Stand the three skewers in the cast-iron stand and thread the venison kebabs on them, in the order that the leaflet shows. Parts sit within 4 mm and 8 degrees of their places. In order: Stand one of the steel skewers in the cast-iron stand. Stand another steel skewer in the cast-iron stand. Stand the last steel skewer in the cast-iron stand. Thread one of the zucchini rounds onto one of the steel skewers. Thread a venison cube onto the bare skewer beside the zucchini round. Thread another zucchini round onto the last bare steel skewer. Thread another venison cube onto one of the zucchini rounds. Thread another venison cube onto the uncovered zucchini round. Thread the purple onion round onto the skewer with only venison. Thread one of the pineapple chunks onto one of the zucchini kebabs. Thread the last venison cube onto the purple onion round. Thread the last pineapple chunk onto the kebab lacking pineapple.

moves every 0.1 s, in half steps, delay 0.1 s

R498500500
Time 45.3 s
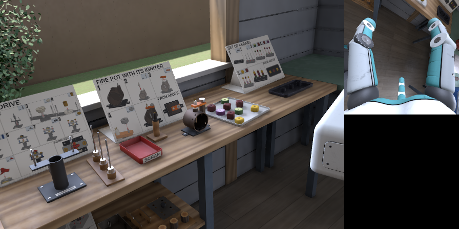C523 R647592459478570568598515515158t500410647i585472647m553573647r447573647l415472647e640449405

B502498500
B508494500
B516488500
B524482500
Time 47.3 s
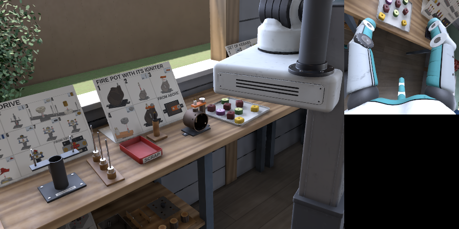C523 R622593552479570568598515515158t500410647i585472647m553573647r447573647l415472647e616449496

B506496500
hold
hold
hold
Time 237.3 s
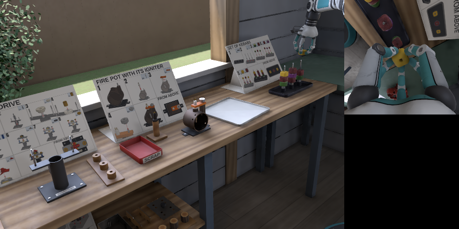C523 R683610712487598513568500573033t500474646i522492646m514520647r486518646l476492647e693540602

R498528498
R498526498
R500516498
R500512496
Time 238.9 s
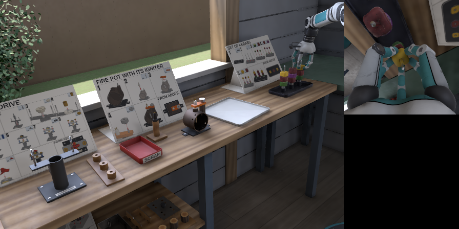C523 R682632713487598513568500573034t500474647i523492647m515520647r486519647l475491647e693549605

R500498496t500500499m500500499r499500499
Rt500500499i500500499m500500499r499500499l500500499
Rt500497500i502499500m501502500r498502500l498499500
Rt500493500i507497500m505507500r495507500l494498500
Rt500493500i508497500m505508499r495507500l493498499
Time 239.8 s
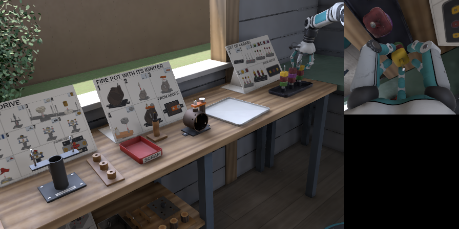C523 R682633712487598513568500573052t500466647i532489646m520528646r480527646l468489646e693548605

R500418498502504500500t500491500i509497500m505507500r495508500l492497500
R500402496504504500500
R501406488510510499500i504499500
R500418482516518500500
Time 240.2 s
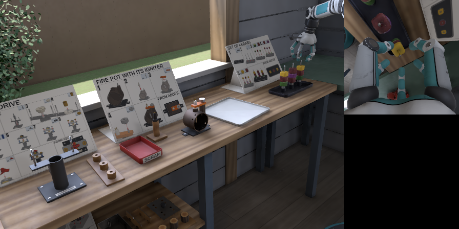C523 R682617713487598515570498572067t500458647i539487646m524534647r476534646l461487646e693540602

R500424476522522502500l499500500
R503426468524524504500
R504426457527526505500
R503430445529528507500
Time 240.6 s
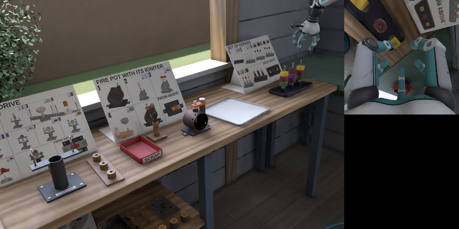C523 R682600708490594531580489559070t500457647i541487647m525535647r475535646l459487646e692516589

R503434433531528509500
R504444421531526509500
R506454415529526511500
R504476421525522512500
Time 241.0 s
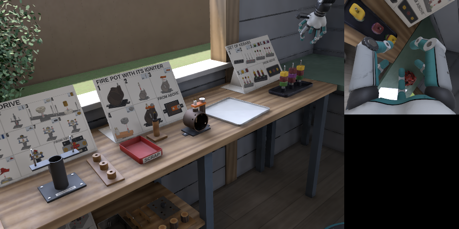C523 R683585696493583555591483537070t500457647i541487647m525535647r475535646l459487646e692495567

R504498435519514508500
R504506463508508503500
hold
R500502500
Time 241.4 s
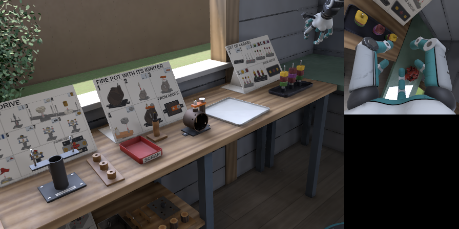C523 R684583682496574567596485523070t500457647i541487647m525535647r475535646l459487646e693488551

hold
hold
hold
hold
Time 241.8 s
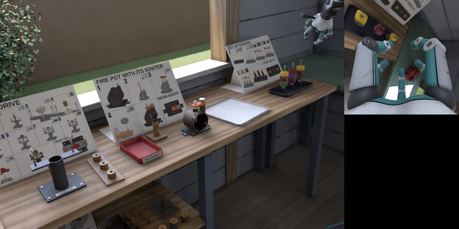C523 R684583683496574567596485523070t500457647i541487647m525535647r475535646l459487646e693488552

hold
hold
hold
hold
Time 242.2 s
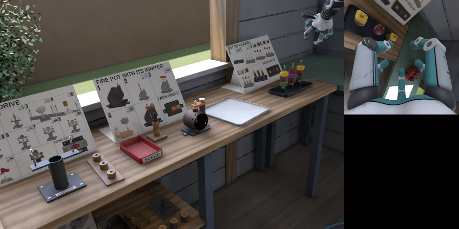C523 R684583683496574567596485523070t500457647i541487647m525535647r475535646l459487646e693488552

hold
hold
hold
hold
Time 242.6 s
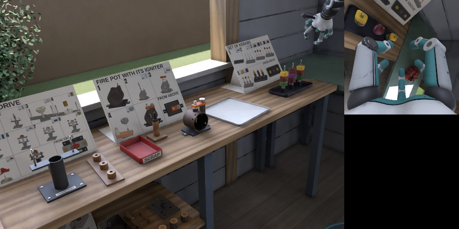C523 R684583683496575567596485523070t500457647i541487647m525535647r475535646l459487646e693488552

done
